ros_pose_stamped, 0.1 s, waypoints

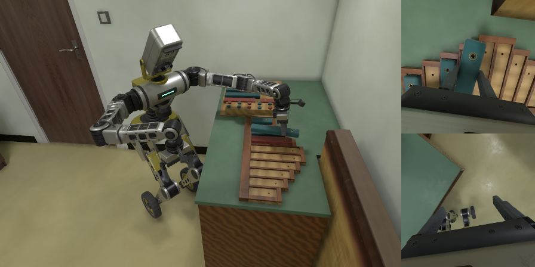R 502 -229 899, 0 0 -100, 0 -100 0, 110. L 611 322 878, 14 9 -99, 53 -85 0, 43. Base. Camera 1179 -609 1652, -64 48 -60, 64 77 -7
right_pose: {position: {x: 0.5019, y: -0.2287, z: 0.8987}, orientation: {x: 1.000, y: 0.000, z: 0.000, w: 0.001}}
right_gripper: {position: 0.1100}
left_pose: {position: {x: 0.6112, y: 0.3224, z: 0.8779}, orientation: {x: -0.957, y: -0.277, z: -0.082, w: 0.025}}
left_gripper: {position: 0.0431}
base: {forward: 0.0000, left: 0.0000, turn_left: 0.000}

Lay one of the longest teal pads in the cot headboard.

right_pose: {position: {x: 0.5019, y: -0.2290, z: 0.8985}, orientation: {x: 1.000, y: 0.000, z: 0.000, w: 0.000}}
left_pose: {position: {x: 0.6495, y: 0.2865, z: 0.8493}, orientation: {x: -0.940, y: -0.329, z: -0.083, w: 0.029}}
left_gripper: {position: 0.0333}
